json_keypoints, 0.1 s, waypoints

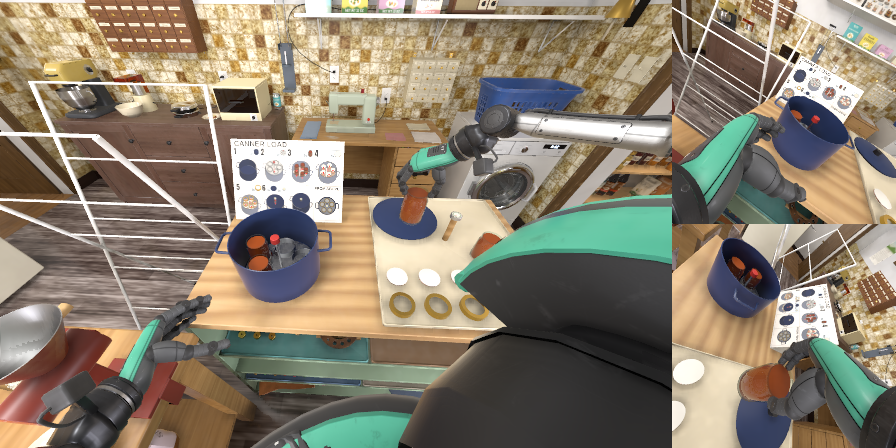R 379 -483 266, 13 -17 -98, 79 61 0, 50, tips 15 13 125, 24 78 125, 6 78 125, -10 42 57, -21 41 52. L 356 57 174, 13 -87 -47, -99 -14 -1, 90, tips 15 6 124, 21 -99 126, 4 -100 125, -12 -100 122, -28 -100 105. Base. Head -32 42. Camera 77 -44 600, 62 -39 -68, -52 -85 1
{"right": {"points": [363.9, -461.6, 382.9, 351.3, -503.9, 265.9, 407.2, -461.2, 265.6], "thumb": [15.0, 12.8, 124.6], "index": [23.8, 78.0, 125.4], "middle": [6.4, 78.1, 125.4], "ring": [-10.2, 41.6, 56.5], "little": [-21.5, 41.2, 51.6]}, "left": {"points": [340.5, 161.5, 230.4, 301.0, 49.3, 173.2, 410.1, 64.4, 174.3], "thumb": [15.2, 5.9, 124.0], "index": [21.0, -99.0, 125.6], "middle": [4.1, -99.5, 125.3], "ring": [-12.4, -100.0, 121.6], "little": [-28.0, -99.6, 104.8]}, "base": [0.0, 0.0, 0.000], "head": [-0.550, 0.739]}

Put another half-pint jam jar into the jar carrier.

{"right": {"points": [434.3, -356.8, 384.2, 428.8, -394.6, 267.0, 473.0, -360.3, 267.2], "thumb": [16.5, 42.7, 118.6], "index": [22.0, 62.7, 123.2], "middle": [6.2, 62.6, 121.3], "ring": [-10.1, 43.5, 55.6], "little": [-21.0, 41.3, 51.5]}, "left": {"points": [340.6, 161.5, 231.5, 301.1, 49.9, 173.1, 410.2, 64.6, 175.0], "thumb": [15.4, 5.9, 124.0], "index": [21.0, -99.2, 125.6], "middle": [4.0, -99.7, 125.2], "ring": [-12.5, -99.8, 121.6], "little": [-28.1, -99.3, 104.4]}, "base": [-0.2, -0.5, 0.000], "head": [-0.544, 0.730]}
